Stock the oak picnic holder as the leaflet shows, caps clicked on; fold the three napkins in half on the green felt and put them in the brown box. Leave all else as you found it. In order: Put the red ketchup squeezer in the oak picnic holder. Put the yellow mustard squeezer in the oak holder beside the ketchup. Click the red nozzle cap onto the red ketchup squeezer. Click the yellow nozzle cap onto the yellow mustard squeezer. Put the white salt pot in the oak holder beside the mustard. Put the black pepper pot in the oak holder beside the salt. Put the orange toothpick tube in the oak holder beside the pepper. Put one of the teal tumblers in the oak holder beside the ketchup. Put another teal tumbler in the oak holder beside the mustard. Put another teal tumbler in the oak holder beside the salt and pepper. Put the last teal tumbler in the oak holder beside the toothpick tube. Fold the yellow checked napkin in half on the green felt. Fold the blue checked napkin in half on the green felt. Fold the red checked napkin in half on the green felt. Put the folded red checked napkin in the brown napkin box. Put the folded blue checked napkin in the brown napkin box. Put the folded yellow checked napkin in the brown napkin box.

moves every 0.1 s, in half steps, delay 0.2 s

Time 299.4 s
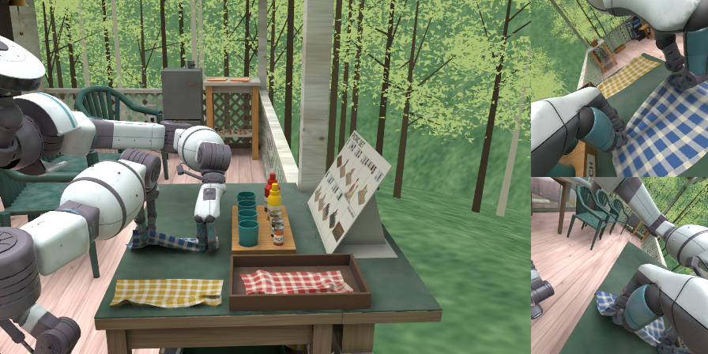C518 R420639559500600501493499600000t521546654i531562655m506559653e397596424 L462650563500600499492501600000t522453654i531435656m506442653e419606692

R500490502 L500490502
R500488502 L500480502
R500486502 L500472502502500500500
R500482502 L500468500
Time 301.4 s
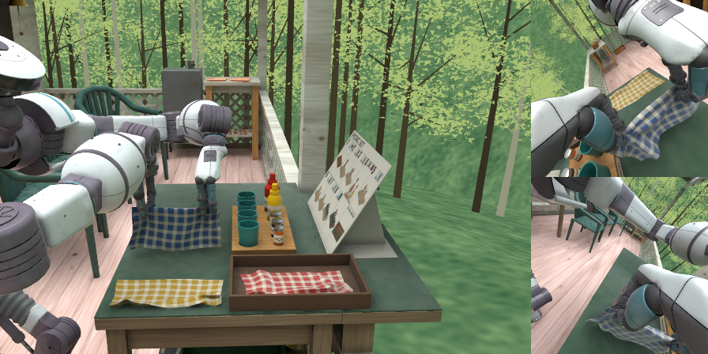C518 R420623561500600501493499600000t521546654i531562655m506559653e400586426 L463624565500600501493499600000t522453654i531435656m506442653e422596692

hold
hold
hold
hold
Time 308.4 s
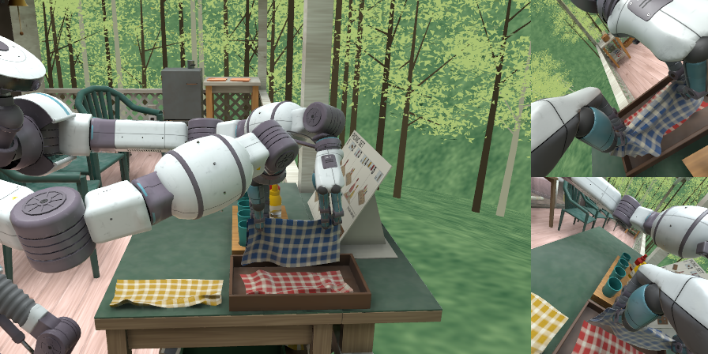C518 R499616528500600501493499600000t521546654i531562655m506559653e413585443 L542617531514599502493499600000t522453654i531435656m506442653e455590628

L500504498
R500502500 L500502498499500496500
hold
hold
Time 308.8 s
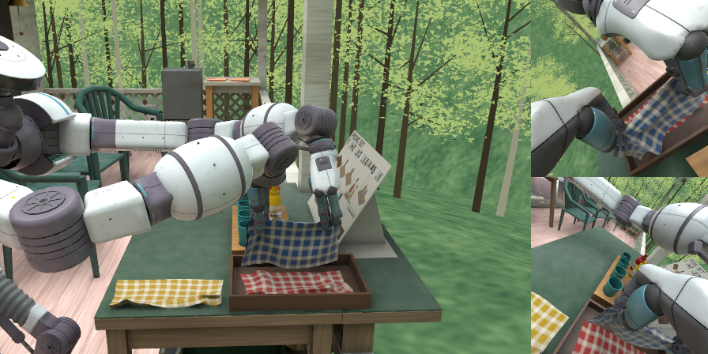C518 R499617528500600501493499600000t521546654i531562655m506559653e413586443 L542617530520598502493499600000t522453654i531435656m506442653e455591630

R500500500
hold
hold
hold
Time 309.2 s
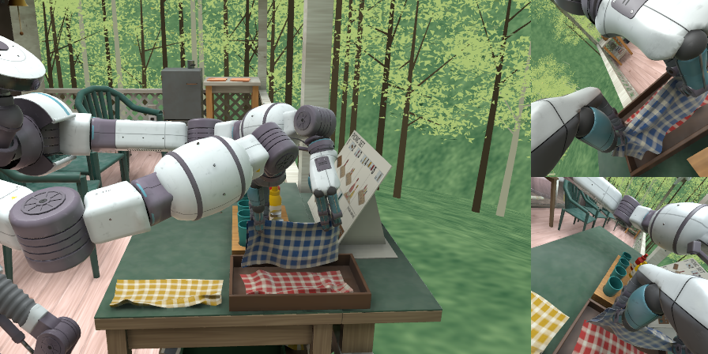C518 R499617528500600501493499600000t521546654i531562655m506559653e413586443 L542617530520598502493499600000t522453654i531435656m506442653e455591631

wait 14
R500504500 L500504500
R500508498 L502508500
R499514496 L502516500
R501520494 L502520498
R502522487 L501524492
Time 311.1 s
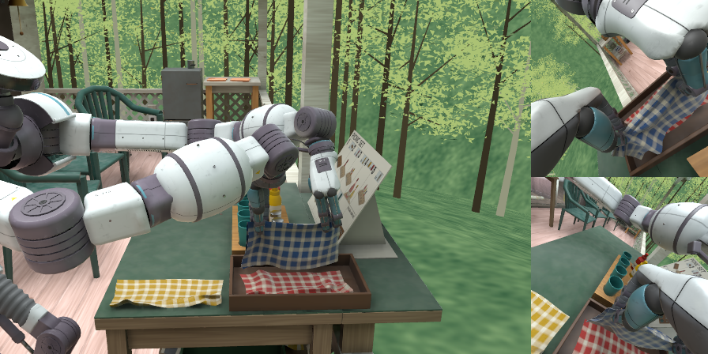C518 R499619528500600501493499600000t521546654i531562655m506559653e412587442 L542619530520598502493499600000t522453654i531435656m506442653e455592631

R501522482 L501524486
R502522477 L502524479
R502522475 L502522477
R502520475 L502522477
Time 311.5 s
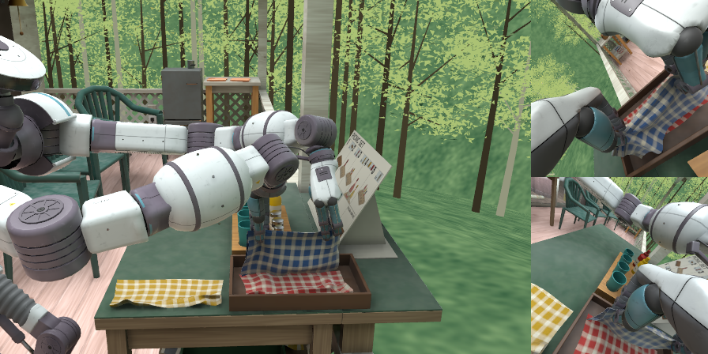C518 R499624524500600501493499600000t521546654i531562655m506559653e411590441 L542624528520598502493500600000t522453654i531435656m506442653e455594629

R502520475e492504489 L502522477e501502486
R502522477 L502520477
R500522478 L502518477
R500524478 L500522478
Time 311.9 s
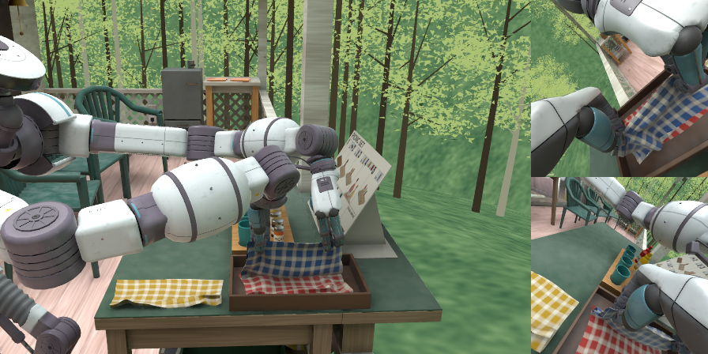C518 R499628519500600501493499600000t521546654i531562655m506559653e410591439 L543629523520598502493499600000t522453654i531435656m506442653e455595625

R502522477 L502522477
R502522477 L502522479500500502500
R500522478 L502522477
R500524478 L502520477498500502500
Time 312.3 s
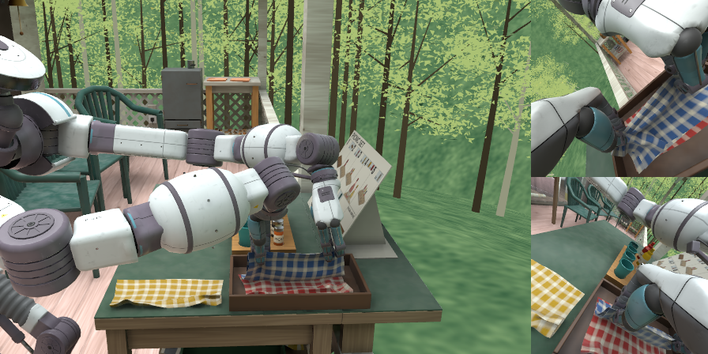C518 R500633514500600501493499600000t521546654i531562655m506559653e408594437 L543633518519598502493499600000t522453654i531435656m506442653e456597620

R502524479 L502520479498500502500
R502524479 L502522477500500502500
R500524480e494504491 L502524477500500502500
R500524480 L502522479500500502500
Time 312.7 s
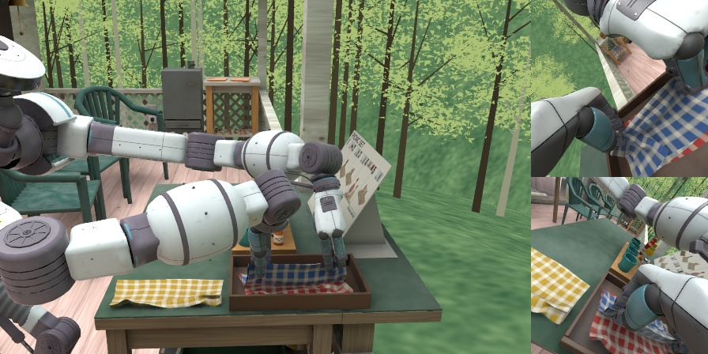C518 R500638509500600501493499600000t521546654i531562655m506559653e407597435 L543638513517598502493499600000t522453654i531435656m506442653e456599615

R500522480 L503522481500500502500
R501522484 L501520486500500502500
R500520490 L500520490
R499514496 L501512494
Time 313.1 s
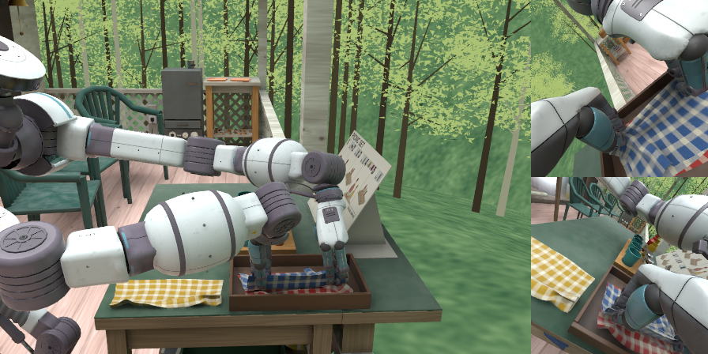C518 R500643505500600502493498600000t521546654i531562655m506559653e405599434 L543643509515599502493499600000t522453654i531435656m506442653e456601610

R500508498 L500508498
hold
hold
R500500500
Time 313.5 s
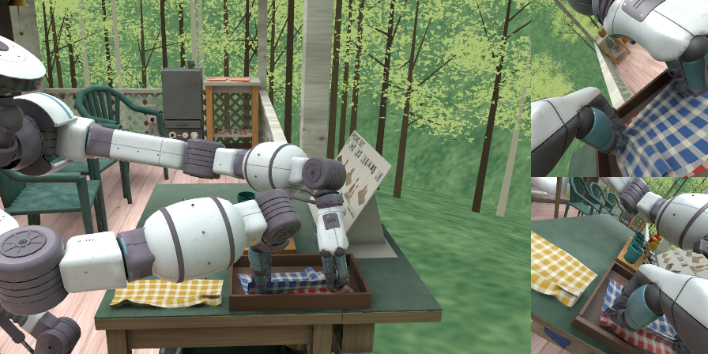C518 R500645505500600501493499600000t521546654i531562655m506559653e405600434 L543645508515599502493499600000t522453654i531435656m506442653e456602609

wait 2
Rt504528489i498483492m501495497 L502500498t502471488i497521491m501505497
R500500498t502514494i499500499m500504499 Lt501486494i498505498m500495499
R499500496t501498499i499511500m500513501 L499500496t499503498i498492499m500483501
R499500496t501491500i499515500m500517501 L501500494t499510499i498487499m500486500e501490496
R501500496t501487501i499514499m500515501 L501500492t500513501i499486499m500485502
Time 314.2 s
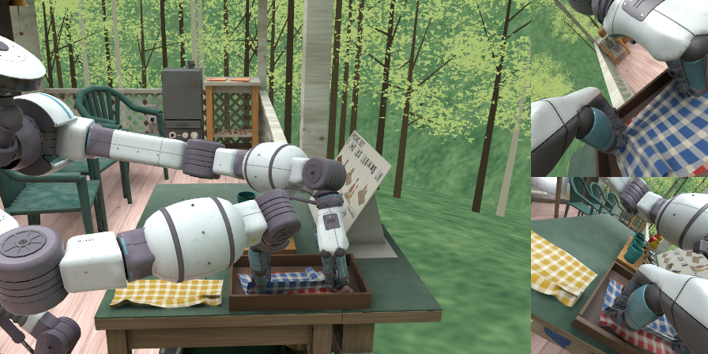C518 R500645504500600501493499600000t520548653i531565655m506563653e405600433 L544645508515599502493499600000t522452653i532434656m506439653e456602608

R501500496t500492501i500508500m500508501 L501498494t500509501i499492500m500493501
R499502496i500502500m500502500 L499502494t500503501
R499500496 L501500496i500501500
R502498498m500499500 Lt500499500
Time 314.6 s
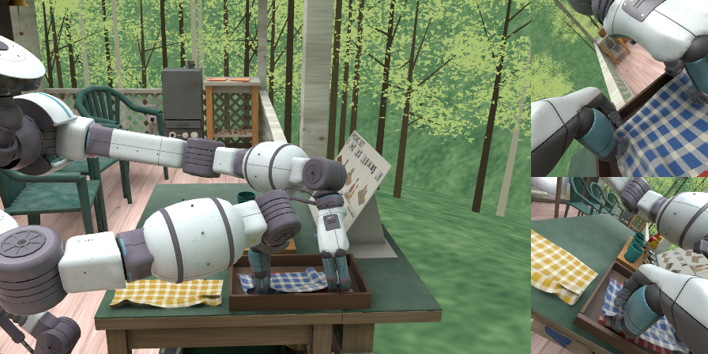C518 R500645503500600501493499600021t521537653i530579654m506579654e405600433 L544645506515599502493499600021t521463653i530421655m506422654e456601607

R502496500 L500496498
R500490500 L500490498
R500484500 L500484498
R500478500 L500478500
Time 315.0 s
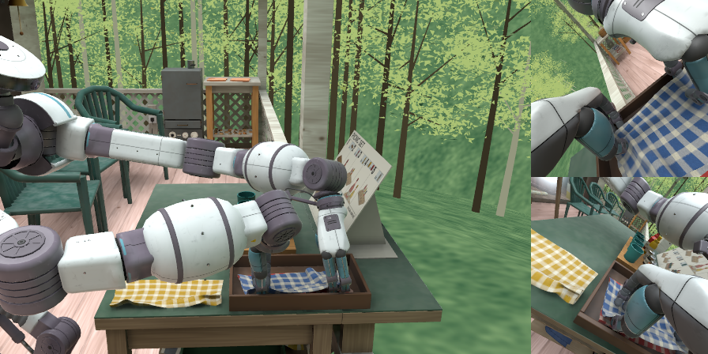C518 R501645503500600501493499600021t521537653i530578654m506578654e405600433 L544644506515599502493499600020t521462653i530422655m506422654e456600607

R500472500 L500472500
R500464500e502476498 L500464500
R500458500 L500458500
R500460500 L500460500
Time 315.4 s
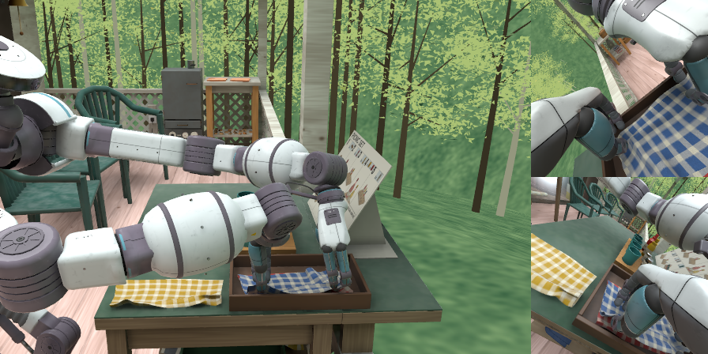C518 R501640503500600501493499600021t521537653i530578654m506578654e405596433 L544639506516599502493499600020t521462653i530422655m506422654e456598607

R500468500 L500468500
R500482500 L500484500
L500494500
hold
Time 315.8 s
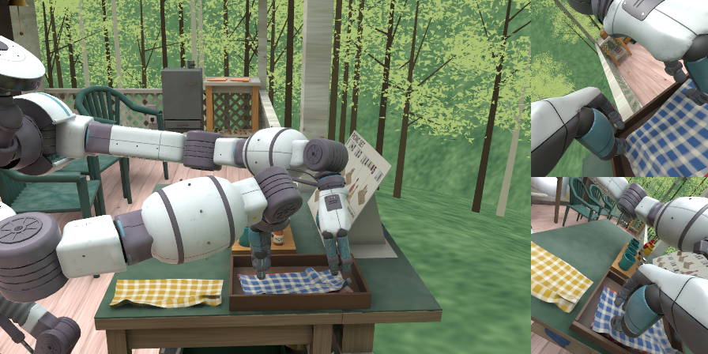C518 R500632503500600501493499600020t521537653i530578654m506578654e405593433 L544631506516599502493499600020t521462653i530422655m506422654e457594606

hold
hold
R496498501t500497500i500504500m500504500 L496498499t500503500i500497500m500497500
R492496499t500495500i500505500m500506500 L492496499t500506500i500494500m500494500
R486494499 L486494499
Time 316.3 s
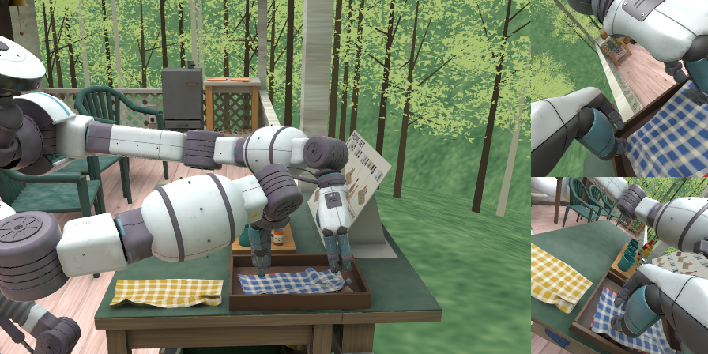C518 R500632503500600501493499600022t521537653i530579654m506579654e405593433 L543631506515599502493499600021t521463653i530421655m506421654e457594606

R479492498 L477492498
R471488495i500501500 L469490497
R464486494 L465488498e499498529
R456488494500500502500e472494469 L456488494e499496531
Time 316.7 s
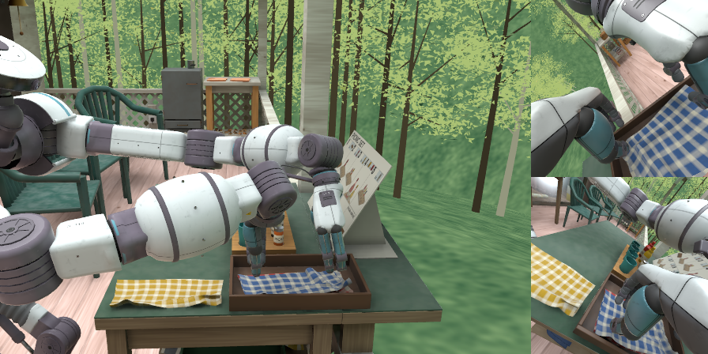C518 R496630502500600501493499600031t521533653i530583654m506584654e402593429 L539629505516599502493499600032t521468653i530416655m506416654e457595610

R448490493e467494463 L448490493e498500533
R442492492e462500458 L440494493499500504500e496506533
R435496491e456504457 L434496494499500506500e497508531
R430500492e451506456 L430500492499502506500e497510529
